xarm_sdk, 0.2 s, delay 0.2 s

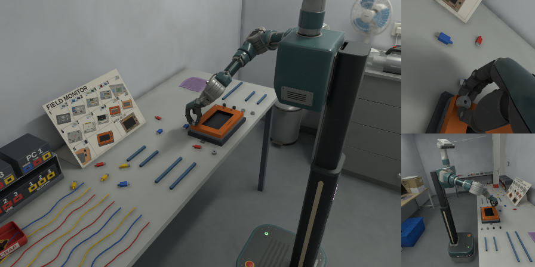R 522 -45 871, 0 1 -100, 100 -10 0, 14, tips 14 33 124, 24 62 126, 6 62 125, -10 40 59, -21 40 53. Base. Camera -195 1072 1715, 43 -70 -57, -86 -51 -2
arm.set_servo_cartesian([522.1, -45.4, 871.1, -179.8, -0.5, 84.5])
arm.set_gripper_position(121)
arm.move_thumb(14.1, 33.4, 124.0)
arm.move_index(24.0, 61.6, 125.9)
arm.move_middle(6.5, 62.4, 124.9)
arm.move_ring(-9.6, 40.0, 58.9)
arm.move_little(-21.0, 39.7, 53.2)
base.move(0.0, 0.0, 0.0)

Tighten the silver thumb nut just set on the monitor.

arm.set_servo_cartesian([524.1, -44.7, 870.9, -180.1, -0.2, 32.6])
arm.set_gripper_position(1)
arm.move_thumb(17.0, 49.7, 117.9)
arm.move_index(22.5, 54.0, 122.8)
arm.move_middle(5.6, 55.9, 122.0)
arm.move_ring(-9.7, 41.0, 57.3)
arm.move_little(-21.0, 40.7, 51.6)
base.move(0.1, 0.0, 0.0)
